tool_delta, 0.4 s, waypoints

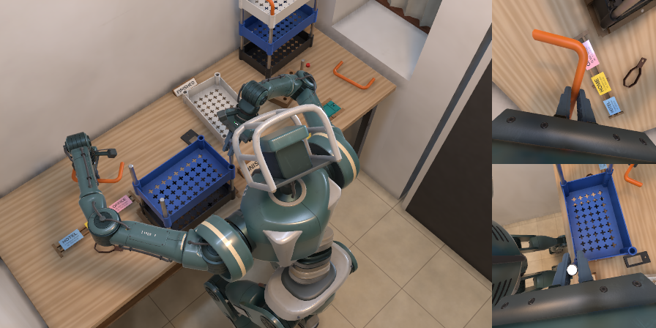R -41 1295 897, -36 87 -33, -68 -1 73, 13. L -488 1465 890, 1 100 0, -1 0 -100, 13. Base. Camera 2317, 1 84 55, 100 -1 0

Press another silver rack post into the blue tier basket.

R492499514500500500487 L500500500500500500487 B500500500
